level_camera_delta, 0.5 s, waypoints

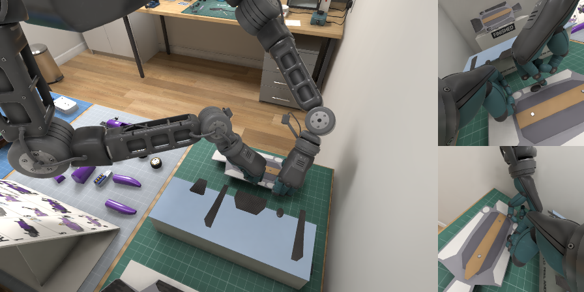R 76 577 404, -3 99 10, 92 6 -40, 0, tips 21 44 80, 17 47 124, 6 44 75, -10 40 66. L 151 592 372, -25 97 5, 38 5 92, 0, tips 18 -37 106, 19 -57 108, 6 -44 74, -10 -40 66. Base. Camera 1470, -2 74 67, 100 2 0

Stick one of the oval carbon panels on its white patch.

R506502498501500500500t501501500i499503501m500500500r500500500 L500500500t500500500i500500500m500501499r500500499 B500500500
